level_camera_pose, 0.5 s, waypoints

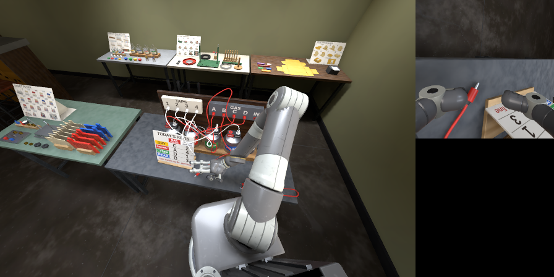R -26 867 397, -71 70 -7, -71 -70 11, 38, tips 0 -32 158, 30 124 157, 0 30 160, -30 125 157. Base. Camera 1728, 0 77 64, 100 0 0
R493717349429570493429430511038t500500500i500500500m500500500r500500500 B500500500

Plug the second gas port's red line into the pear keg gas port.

R492715353438578491436444447038t500501500r500499500
